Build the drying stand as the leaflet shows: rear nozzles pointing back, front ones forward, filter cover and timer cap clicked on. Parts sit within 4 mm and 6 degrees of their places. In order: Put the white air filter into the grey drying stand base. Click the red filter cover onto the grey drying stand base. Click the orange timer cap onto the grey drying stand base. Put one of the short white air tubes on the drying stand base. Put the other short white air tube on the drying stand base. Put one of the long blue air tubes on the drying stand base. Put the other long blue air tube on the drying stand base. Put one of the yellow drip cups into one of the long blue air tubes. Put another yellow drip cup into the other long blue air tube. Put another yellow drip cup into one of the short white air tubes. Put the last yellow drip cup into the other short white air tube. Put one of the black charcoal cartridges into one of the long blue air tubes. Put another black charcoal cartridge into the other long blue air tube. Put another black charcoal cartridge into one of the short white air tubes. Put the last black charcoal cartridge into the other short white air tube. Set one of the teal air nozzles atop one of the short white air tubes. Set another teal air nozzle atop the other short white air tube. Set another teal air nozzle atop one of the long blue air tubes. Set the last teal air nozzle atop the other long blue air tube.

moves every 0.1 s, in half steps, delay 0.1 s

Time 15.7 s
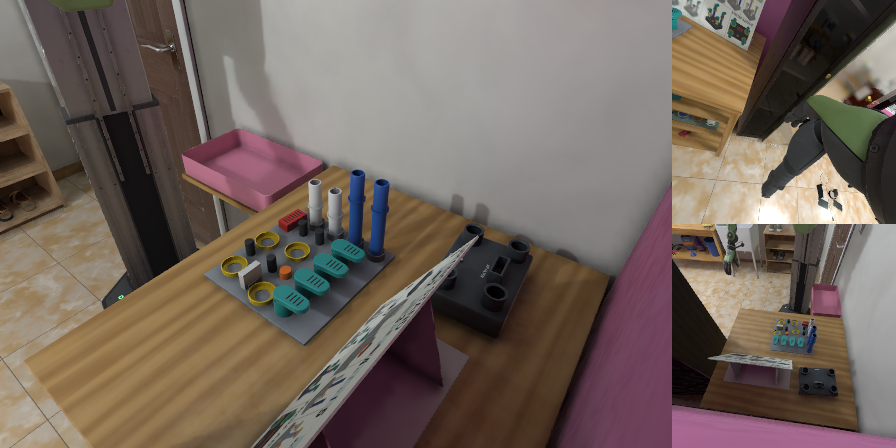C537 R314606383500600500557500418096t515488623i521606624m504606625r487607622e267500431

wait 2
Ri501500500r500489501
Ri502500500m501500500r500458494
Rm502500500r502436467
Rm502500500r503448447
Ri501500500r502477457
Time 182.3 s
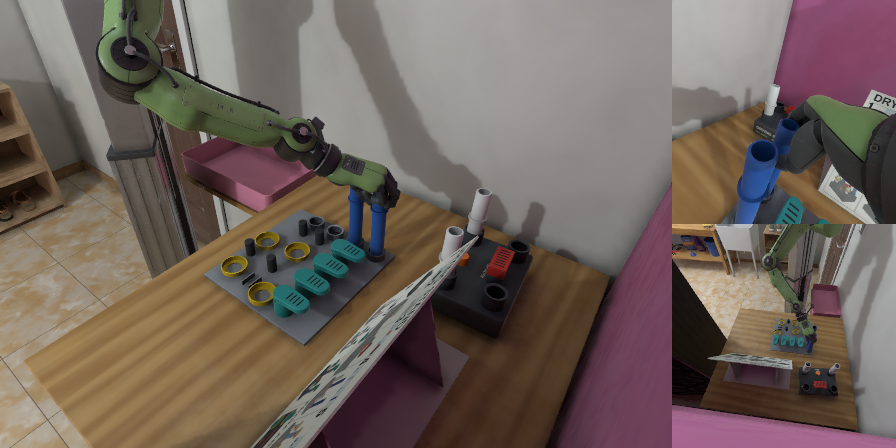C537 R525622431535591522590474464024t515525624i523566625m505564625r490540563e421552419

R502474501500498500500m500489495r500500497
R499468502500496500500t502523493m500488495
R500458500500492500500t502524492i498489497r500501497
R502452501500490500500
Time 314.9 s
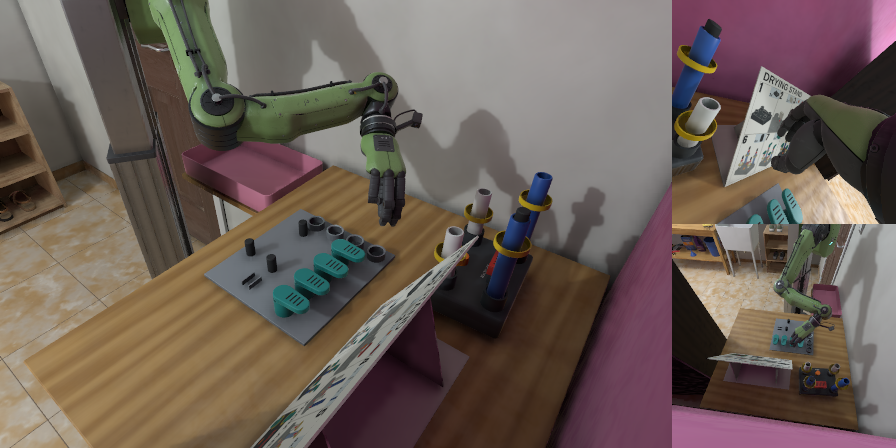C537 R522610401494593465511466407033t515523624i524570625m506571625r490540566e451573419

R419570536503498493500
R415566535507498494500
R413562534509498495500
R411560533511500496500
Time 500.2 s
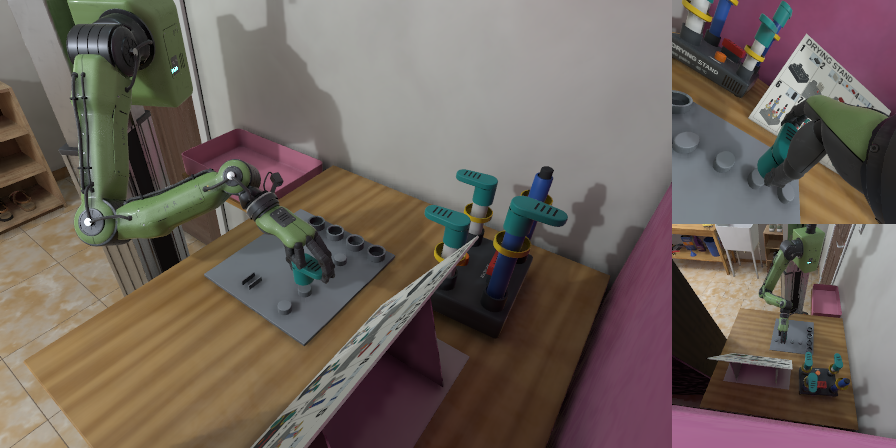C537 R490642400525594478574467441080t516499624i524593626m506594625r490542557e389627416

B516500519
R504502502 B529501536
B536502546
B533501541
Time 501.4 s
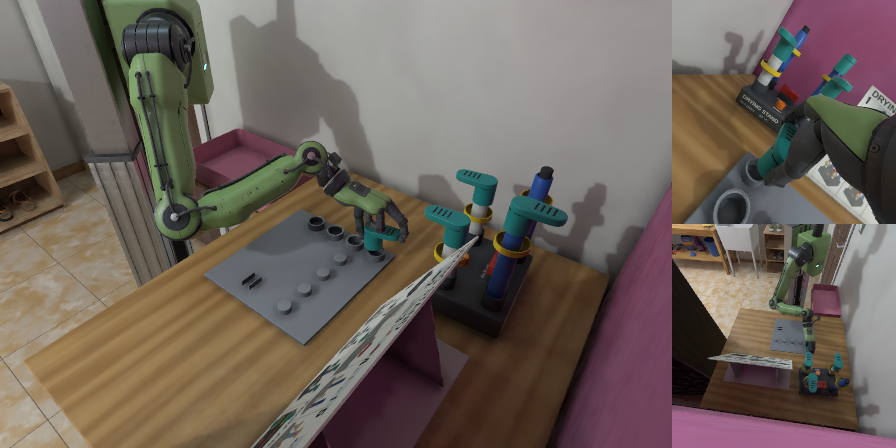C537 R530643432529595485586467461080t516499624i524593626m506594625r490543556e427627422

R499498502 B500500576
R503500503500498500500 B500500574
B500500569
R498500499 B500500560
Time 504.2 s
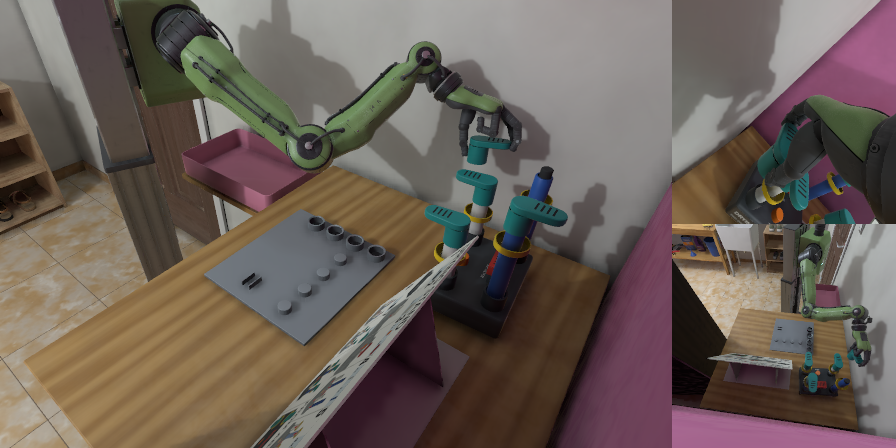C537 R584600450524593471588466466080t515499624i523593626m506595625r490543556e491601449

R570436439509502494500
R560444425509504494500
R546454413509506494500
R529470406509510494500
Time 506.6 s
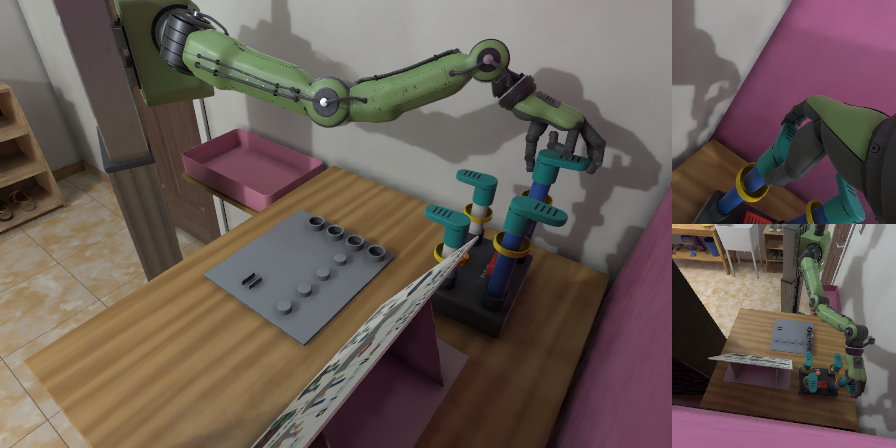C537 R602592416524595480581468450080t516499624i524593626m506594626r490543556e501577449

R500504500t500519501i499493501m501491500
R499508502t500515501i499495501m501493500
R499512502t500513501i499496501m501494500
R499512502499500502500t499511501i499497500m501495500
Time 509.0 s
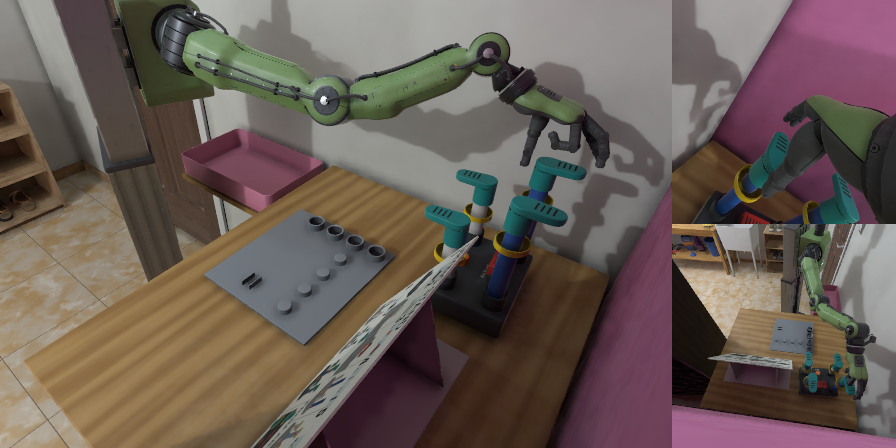C537 R601588416525595480581468450096t515488623i524606624m507606626r490540566e501576449

R500484500500498500500
hold
hold
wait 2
R499494509502500501500
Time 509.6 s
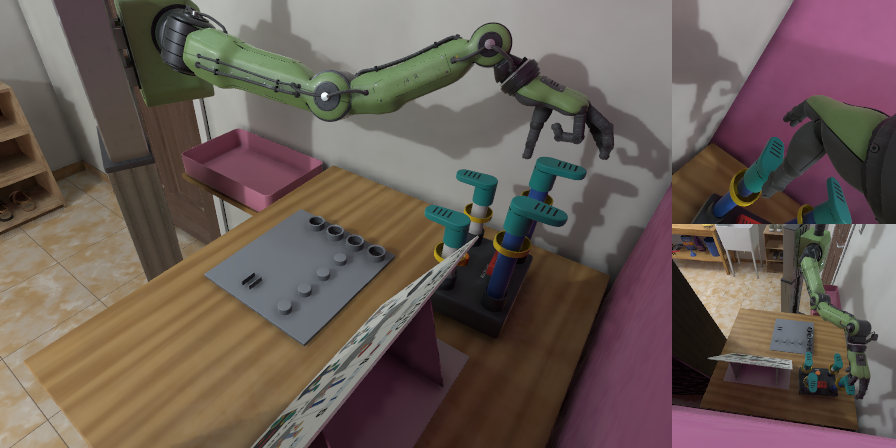C537 R601585416525595480581468451096t515488623i524606624m507606626r490540566e502574450

R499488516504500501500t500501500i500499500m500499499
R496482524508500503500
R494478530509500504500m500499500
R492472533511498505500
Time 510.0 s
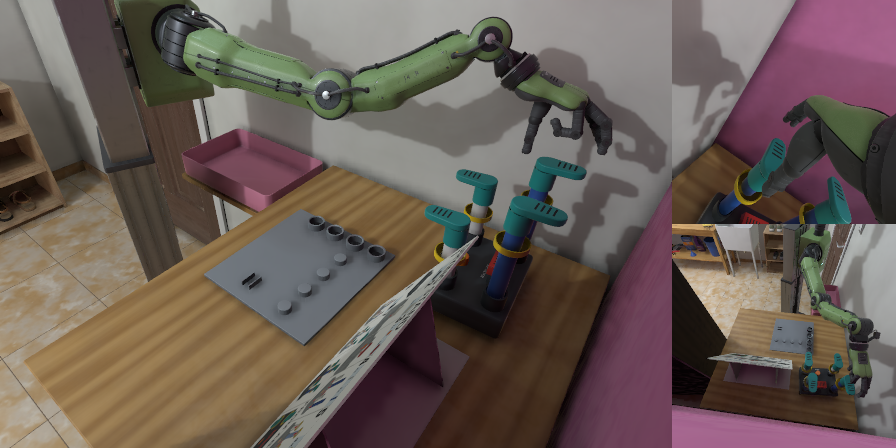C537 R601583418524596483582471450096t515489623i524604625m507605625r490540566e502573451

R491472535510498507500
R489472534508498506500
R489472534509498504500
R492474533509498504500
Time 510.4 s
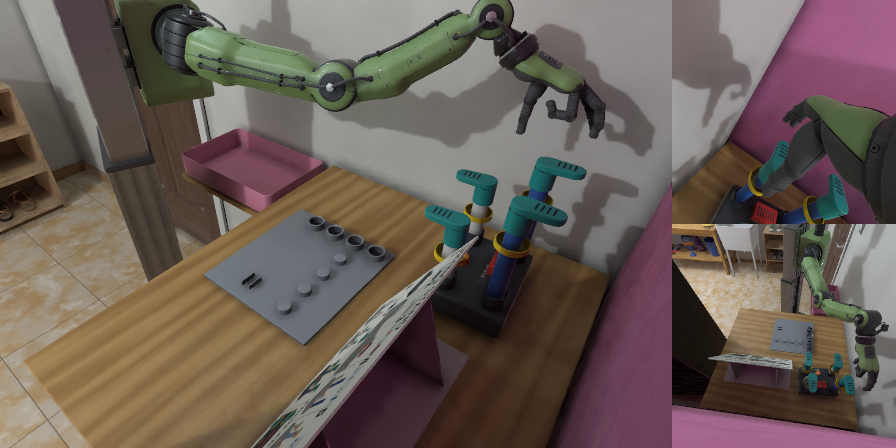C537 R599578426520597490583477449096t515489623i524604624m507605625r490540566e504570453

R492474533509498504500
R491474532508498503500
R491474532508500503500
R489474534508500503500
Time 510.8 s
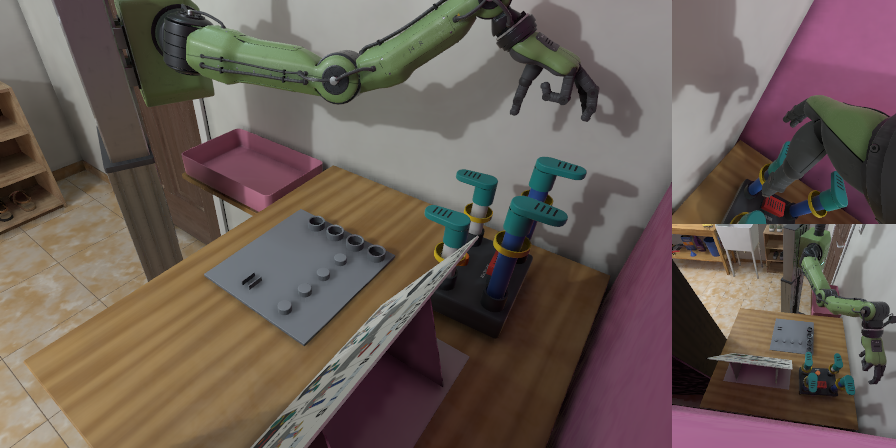C537 R597572432518598496584483449096t515489623i524604624m507605625r490540566e505567456

R490474537511500502500
R490474537511500502500
R489474534509498504500
R489476531508498503500
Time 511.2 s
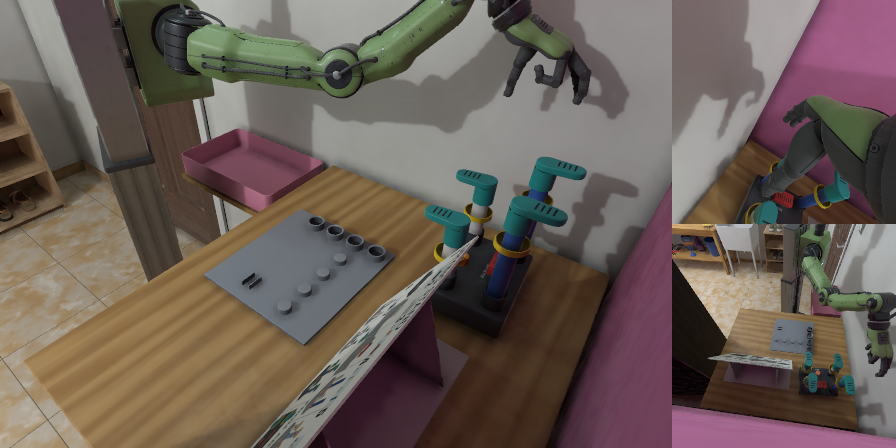C537 R595567440516599503585487448096t515489623i524604624m507605625r490540566e506565459

R489478527508500503500
R494484520506500502500
R496488514
R497494508502500501500
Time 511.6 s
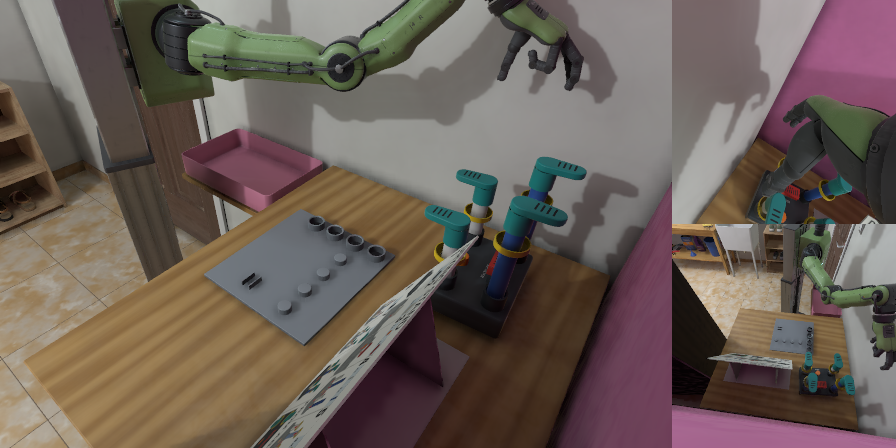C537 R593563446515599508585492448096t515489623i524604624m507605625r490540566e507562461

R498498503502500501500
R500500500
hold
hold
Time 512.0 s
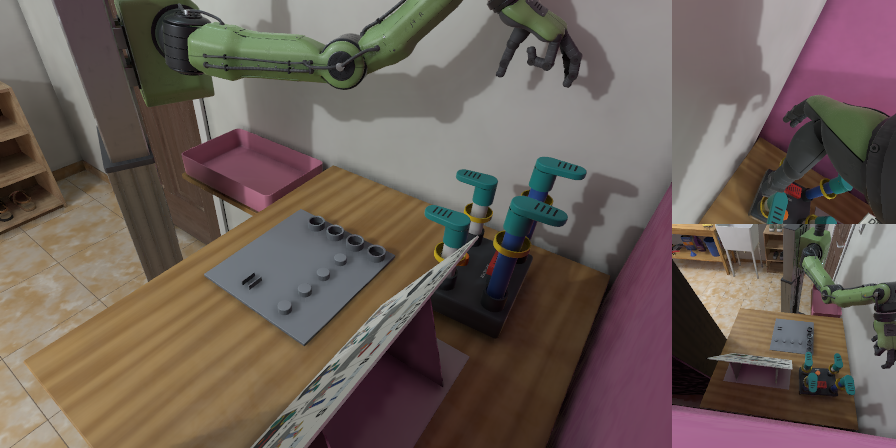C537 R593562447514599509585493448096t515489623i524604624m507605625r490540566e507561462

hold
hold
hold
hold
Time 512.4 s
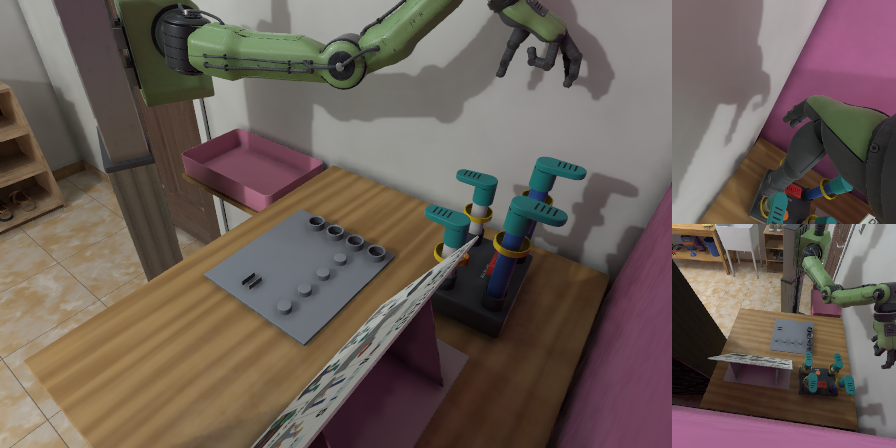C537 R593562446514599509585493448096t515489623i524604624m507605625r490540566e507561462

hold
hold
hold
hold
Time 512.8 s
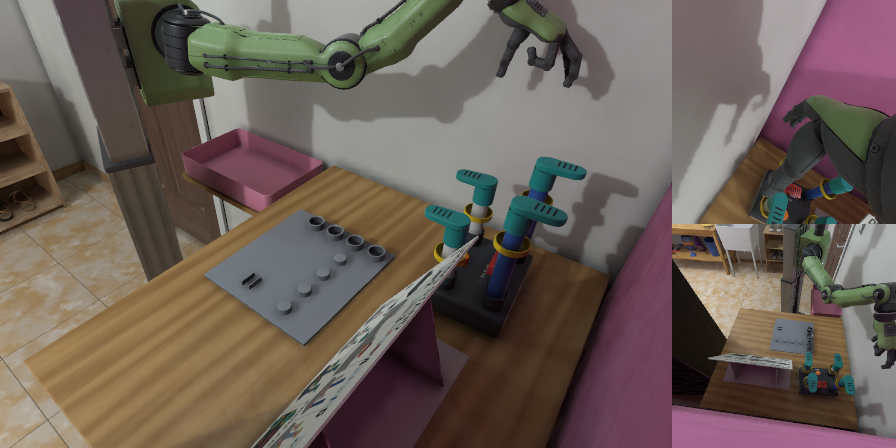C537 R593562446514599509585493448096t515489623i524604624m507605625r490540566e507561462

done
